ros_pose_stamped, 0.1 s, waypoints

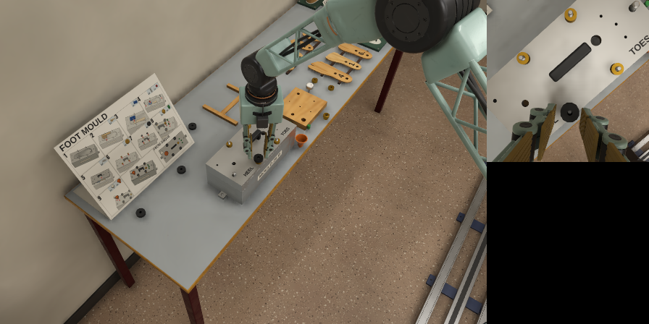R 885 -166 174, 1 0 -100, -76 -65 0, 39. Base. Camera 428 548 1187, 36 -50 -79, -81 -59 1
pose: {position: {x: 0.8851, y: -0.1660, z: 0.1741}, orientation: {x: -0.907, y: 0.421, z: -0.003, w: 0.000}}
gripper: {position: 0.0388}
base: {forward: 0.0000, left: 0.0000, turn_left: 0.000}

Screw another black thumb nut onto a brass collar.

pose: {position: {x: 0.9552, y: -0.0679, z: 0.1691}, orientation: {x: -0.958, y: 0.285, z: 0.002, w: 0.000}}
gripper: {position: 0.0448}
base: {forward: -0.0003, left: 0.0005, turn_left: 0.000}
